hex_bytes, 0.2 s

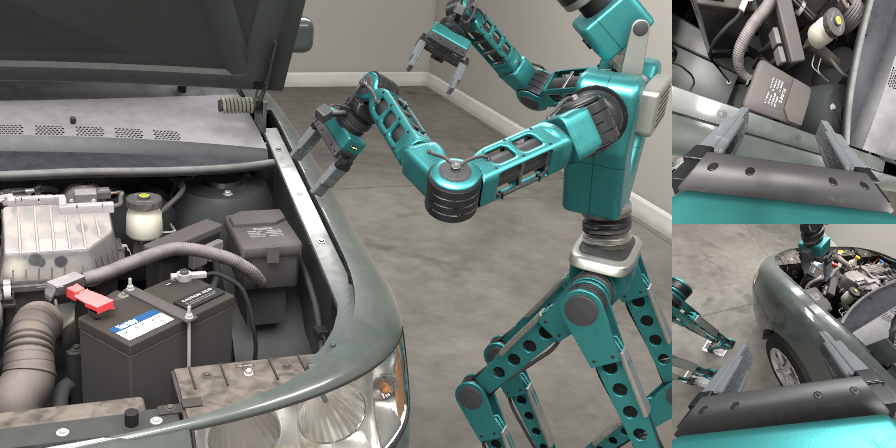R 247 436 1951, -35 61 -71, -91 -41 9, 94. L -13 562 1606, -57 82 9, -43 -39 82, 94. Camera 992, 3 38 92, 100 -7 0

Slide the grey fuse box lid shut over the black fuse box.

done
